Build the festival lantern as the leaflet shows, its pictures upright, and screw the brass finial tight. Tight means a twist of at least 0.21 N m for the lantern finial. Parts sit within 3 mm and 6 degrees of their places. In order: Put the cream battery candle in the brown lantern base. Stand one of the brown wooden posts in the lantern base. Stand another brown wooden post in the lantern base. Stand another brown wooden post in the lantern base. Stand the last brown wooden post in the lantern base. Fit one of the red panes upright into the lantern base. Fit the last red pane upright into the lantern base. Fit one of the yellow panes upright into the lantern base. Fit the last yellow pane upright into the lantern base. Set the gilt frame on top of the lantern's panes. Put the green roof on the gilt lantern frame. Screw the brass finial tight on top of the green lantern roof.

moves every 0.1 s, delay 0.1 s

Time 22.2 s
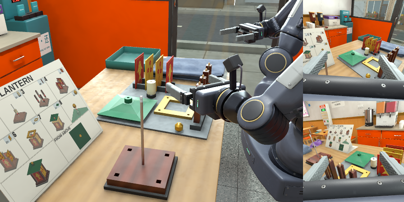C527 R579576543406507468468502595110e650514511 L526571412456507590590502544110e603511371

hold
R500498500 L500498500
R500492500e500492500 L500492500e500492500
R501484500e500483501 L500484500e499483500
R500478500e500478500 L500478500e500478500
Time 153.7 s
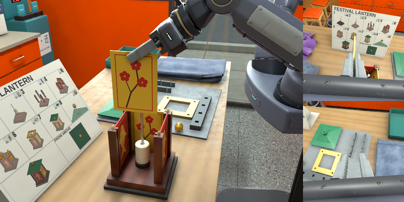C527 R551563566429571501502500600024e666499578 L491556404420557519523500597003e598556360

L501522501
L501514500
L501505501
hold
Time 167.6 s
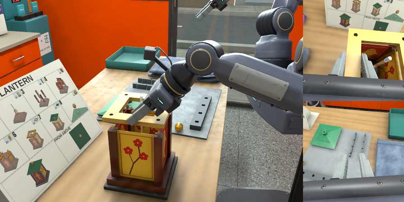C527 R551563566429571501502500600024e666500579 L490593404432571517524500597031e598568360

L501507501
hold
hold
hold
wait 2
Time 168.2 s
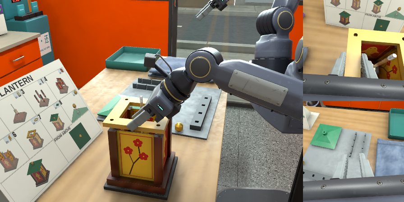C527 R551563566429571501502500600024e666499578 L490596405432571517524500597031e599570360

L502498501
hold
L501499501
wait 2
L502501501501499500500
L502504501
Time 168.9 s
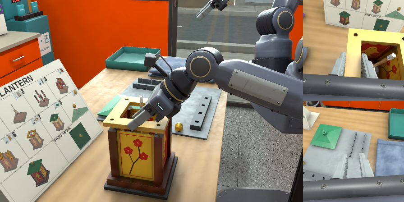C527 R551563566429571501502500600024e666499578 L490596405432571517524500597031e599570360

L502505500
L501505500
L501503501
L501501501
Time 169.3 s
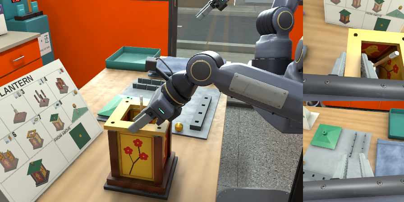C527 R551563566429571501502500600024e666499578 L491598405432571517523499597031e600572360

hold
hold
hold
L501501500
L501502500
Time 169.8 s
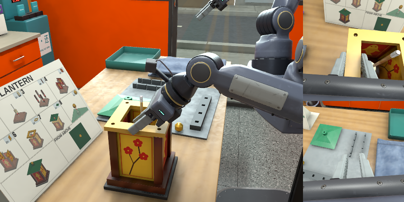C527 R551563566429571501502500600024e666499578 L491599405432571517523499597031e600572360

L501503501
L501503501500500500521
hold
hold
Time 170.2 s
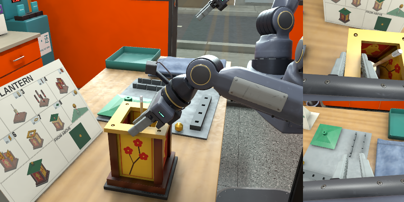C527 R551563566429571501502500600024e666499578 L491600405431571517523499597031e600572360

hold
hold
hold
L504495500
L509491499
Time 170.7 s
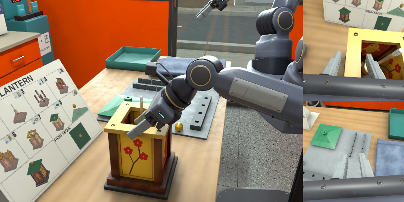C527 R551563566429571501502500600024e666499578 L491600405432571517523499597052e600573360

L516484497e512494497
L521477495e517491496
L520469495e516485496
L516464497500500500504
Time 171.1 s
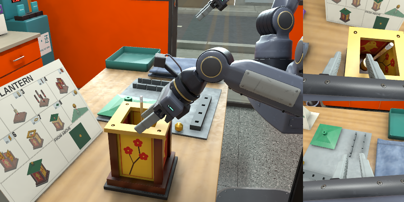C527 R551563566429571501502500600024e666499578 L497594403432571517523499597052e605570359

L510461503
L505461512499498499500
L504475527499494497500e481470505
L505490541499492495500e472472508
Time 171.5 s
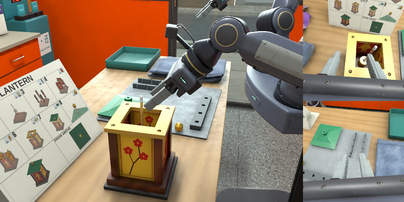C527 R551563565429571501502500600024e666499578 L502578404432571516522500598056e607559358

L506499550499490495500e465469513
L507502553499489494500e458469518
L507503554500489494500e454472523
L507503554500489494500e451473529
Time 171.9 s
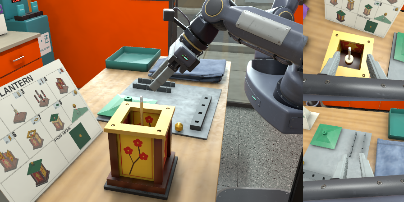C527 R551563566429571502502500600024e666499578 L504576424436577505508500600056e592546364

L508504553500489494500e450477535
L508503553501490494500e451481540
L507505553501490494500e452486544
L505507551501491496500e455493547
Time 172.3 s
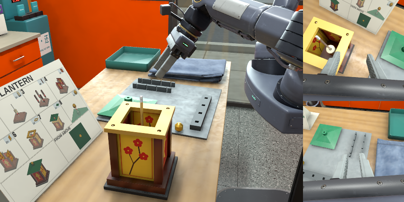C527 R551563566429571502502500600024e666499578 L507578448443582495492500600056e571536378

L502513551500494498500e459499546
L497519547500497502500e465505544
L492525543499499505500e469512539
L489530541499502508500e472518538
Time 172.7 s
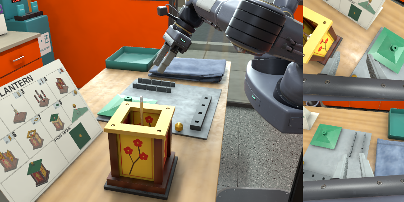C527 R551563566429571501502500600024e666499578 L507584469446583490482500598056e553535398

L487533540499503509500e476519536
L487533539499504510500e479522537
L487533539499504510500e481524539
L486534540499504510500e484525540
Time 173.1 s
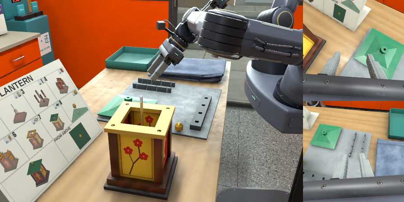C527 R551563566429571501502500600024e666499578 L501598487436576490485500599056e542543415

L486533539499504510500e487526540
L486534539499504510500
L487531537500503509500
L488530535500503508500
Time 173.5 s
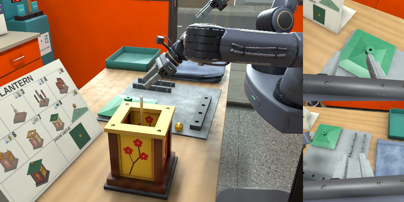C527 R551563566429571501502500600024e666499578 L494613504425565492490501599056e536554433

L491522526500503507500
L495514517500502505500
L498506507
hold
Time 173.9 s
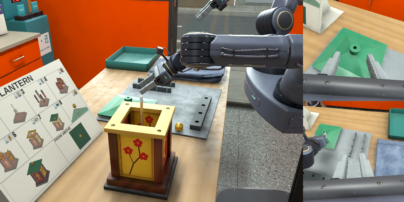C527 R551563566429571501502500600024e666499578 L490623516418558494493501600056e535562446

hold
hold
hold
hold
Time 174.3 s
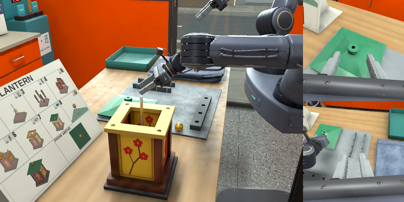C527 R551563566429571501502500600024e666499578 L490624517418557494493500600056e535563447

L500499498
hold
L501499498
hold
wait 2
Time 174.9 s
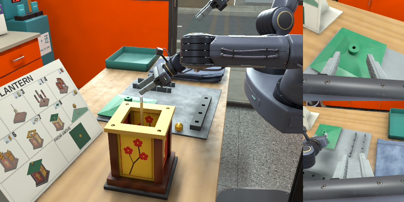C527 R551563566429571501502500600024e666499578 L490624516418557494493500600056e535562446

L495503499
L488508499
L482513498
L478515498
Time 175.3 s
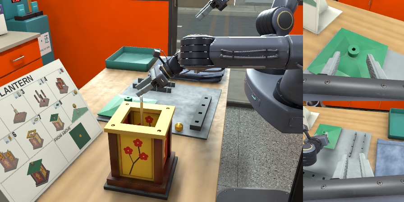C527 R551563566429571501502500600024e666499578 L486626516418557494493500600056e535564446

L478516498
L481514498
L487509498
L493505499
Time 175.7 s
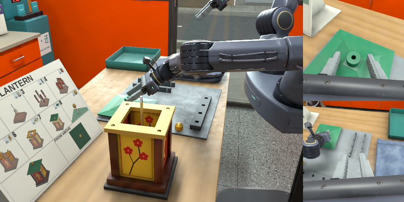C527 R551563566429571501502500600024e666499578 L477633515418558494493501600056e535568447

L497501499
hold
hold
L501499499500501500463
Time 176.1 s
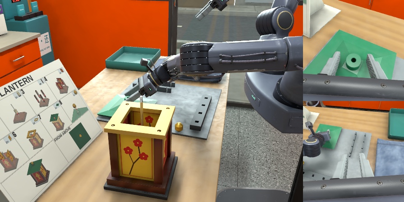C527 R551563566429571501502500600024e666499578 L475634515418557494493500600056e535569448

hold
hold
hold
hold
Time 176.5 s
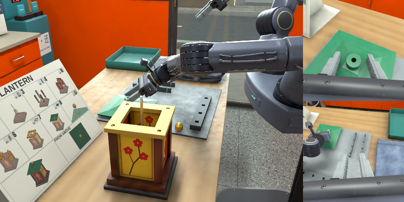C527 R551563566429571501502500600024e666499578 L475634515418558495494500600051e535569447

hold
hold
hold
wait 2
L501491499
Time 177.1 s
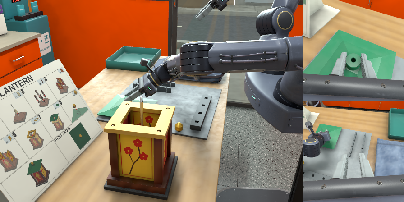C527 R551563566429571501502500600024e666499578 L475634515418558495494500600030e535569447

L501481499
L500467499
L502456497
L504452489501499501500
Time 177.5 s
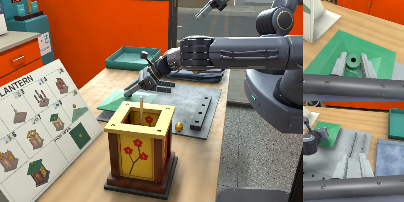C527 R551563566429571501502500600024e666499578 L475624515418558495494500600030e535564446

L507457480e502475475
Re499499500 L508460472e503477469
L510461466500499500500
L510460464
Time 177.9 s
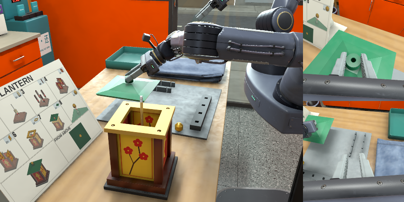C527 R551563566429571501502500600024e667500579 L478606506418557495493500600030e536553436

L511462464499499500500
L511461464
L511461464500498500500
L511461465
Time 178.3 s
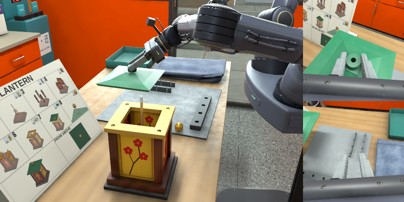C527 R551563566429571501502500600024e666499578 L483590491419558494492500600030e541540421

L510461465e522477468
L510463465500499501500
L510464463500498501500
L509470460
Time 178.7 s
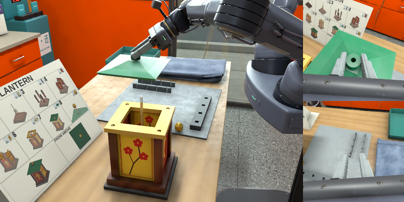C527 R551563566429571501502500600024e666499579 L487574476419557492490500600030e550529407

L508478458500499500500e532485467
L507486453500498500500e534491465
L505492450e536494465
L504496448e539496467
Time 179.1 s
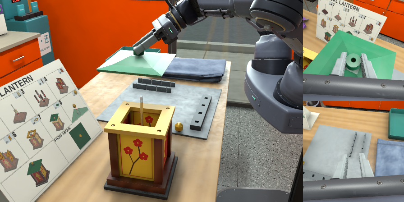C527 R551563566429571501502500600024e666499579 L490566457419558491488500599030e564522392

L505497447499498500500e540497469
L505498447
L504498450500498500500
L504499451
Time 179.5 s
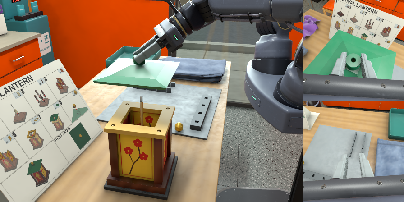C527 R551563566429571501502500600024e666499578 L492565435419558489487500599030e582521379

L504502455e533505483
L504509470499499501500
L502514488
L501510498500499500500
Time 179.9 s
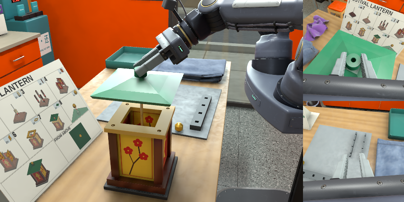C527 R551563565429571501502500600024e666499578 L493568419419557488485500599030e595523372

hold
hold
hold
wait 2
L501499502
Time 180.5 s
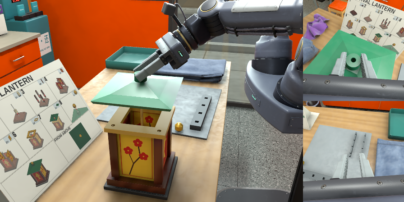C527 R551563566429571501502500600024e666499578 L493570419419558487485500599030e595524371

hold
hold
hold
L501502500
L502505500500501501500
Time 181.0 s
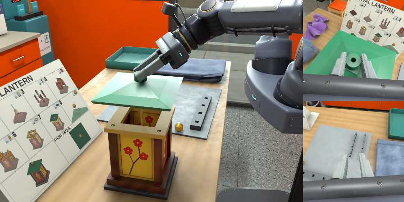C527 R551563566429571501502500600024e666499578 L493570419419558487485500599030e594524371

L502506500
L501506500
L501504500
L501501500
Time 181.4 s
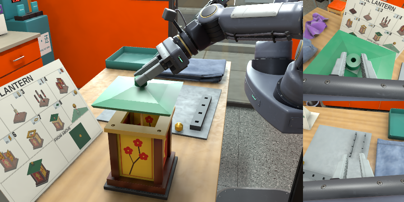C527 R551563566429571501502500600024e666499578 L493573419419557488485500599030e594526370

hold
hold
L501503501
L501507501
L501515500
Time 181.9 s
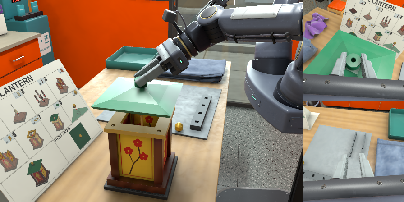C527 R551563566429571501502500600024e666499578 L493574419419557488485500599030e594527370

L501521500
L501523501e491521495
L501521501
L501516500
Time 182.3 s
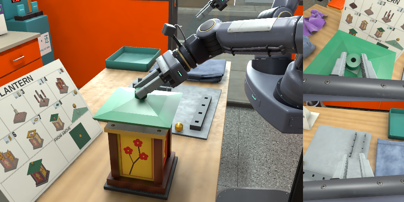C527 R551563566429571501502500600024e666499578 L493583419419557488485500599030e591533368

L501510500
L502506500
L501504500500500500527
hold
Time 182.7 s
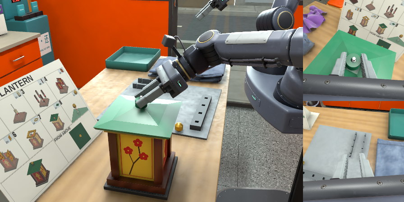C527 R551563566429571501502500600024e666499578 L493588419419557488485500599030e589537367

hold
L501500500
hold
hold
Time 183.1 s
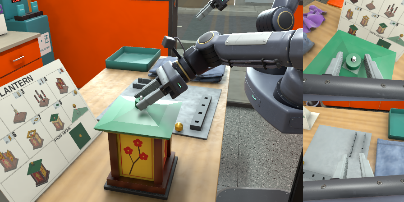C527 R551563566429571501502500600024e666499578 L493589419419557488485500599052e589538367

hold
hold
L505497501
L510493502
L518487503500500500503
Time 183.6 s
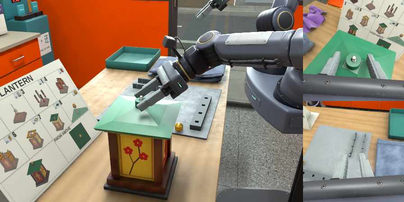C527 R551563566429571501502500600024e666499578 L494588419419557488485500599057e590537367

L524483505500499499500
L526484509501498497500
L523487514501496494500
L519492521502494490496
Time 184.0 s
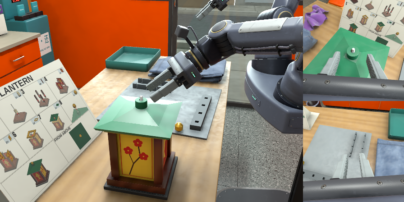C527 R551563566429571501502500600024e666499578 L503583421420559487484500599059e595529368

L516497527503492487500e475483519
L514499530504491485500e468488521
L513500531504491484500e466491523
L514501531505491484500e467494524
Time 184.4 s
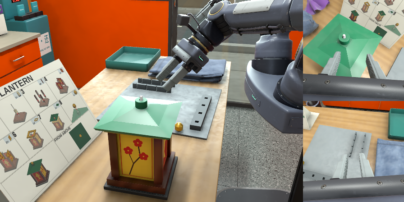C527 R551563566429571501502500600024e666499578 L510581432433572482473499596055e587522376

L514503532505490484500e467499523
L514510531506491485500
L513520529506491486500
L512531528506491487500
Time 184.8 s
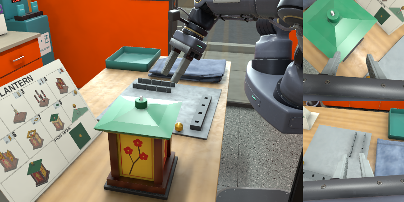C527 R551563566429571501502500600024e666499578 L515583445455587480460500592055e573521386

L512540528507492488500e467526515
L512545528507492488500e468532513
L512548528507492488500e470535515
L512546527508492489500e475536515
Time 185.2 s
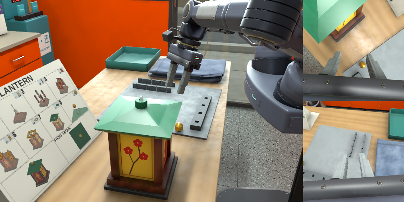C527 R551563566429571501502500600024e666499578 L520599458475596484448500586055e558531393

L512546527508492489500
L511545527508493490500
L510541525508493491500
L509532520507494493500e490531508
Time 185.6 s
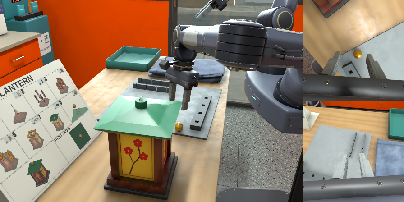C527 R551563566429571501502500600024e666499578 L525620469492599493439501579055e548546399

L506520512504497496500
L503509505502499498500
hold
hold
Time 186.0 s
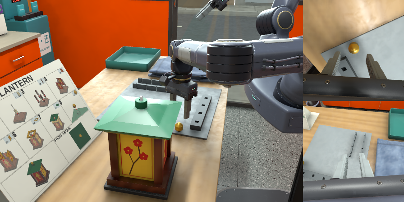C527 R551563566429571501502500600024e666499578 L527630476500600499434501575055e545555401

hold
hold
hold
L501499499
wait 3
L500507500
L500515500
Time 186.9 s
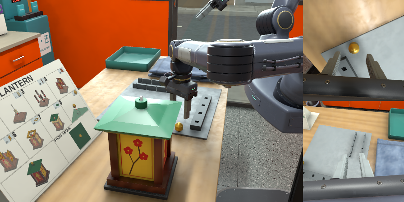C527 R551563566429571501502500600024e666499578 L527630475500600500434501575055e546555401

L500521500
L500523500501499501500
L501522499
L501520500e499515501
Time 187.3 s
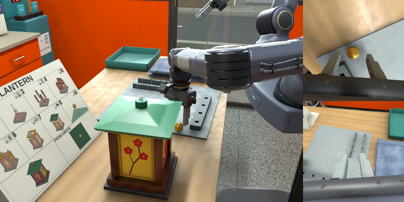C527 R551563566429571501502500600024e666499578 L527638475500600500434500575055e545559402

L501514500
L501508500
hold
hold
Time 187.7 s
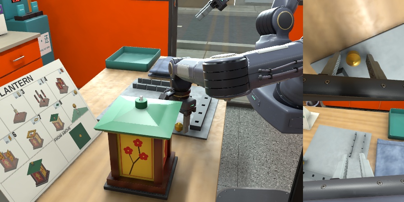C527 R551563566429571501502500600024e666499578 L527645475500600500434500575055e545564402

L501500500500500500464
hold
hold
hold
hold
